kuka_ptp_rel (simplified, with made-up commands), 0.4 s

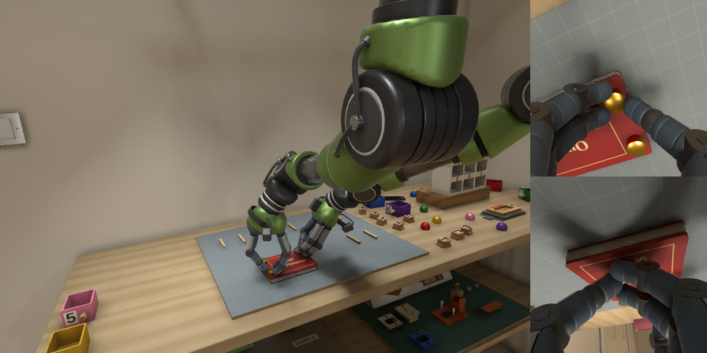R joints -38 9 55 -33 -17 -88, 476 142 41, 8 61 -78, -98 20 5, 0, tips 0 -5 145, 12 3 143, -12 4 146. L joints -6 -4 79 -41 -66 -97, 440 246 41, -1 0 -100, 46 89 -1, 9, tips 0 13 145, 12 -14 146, -12 -13 146. Torso joints 824. Base. Camera -150 474 415, 90 -35 -24, -38 -92 -7

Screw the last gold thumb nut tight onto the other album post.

L: PTP_REL {A1 5.94, A2 -3.45, A3 3.13, A4 22.71, A5 19.96, A6 -47.63}
L: GRIP(0.0)
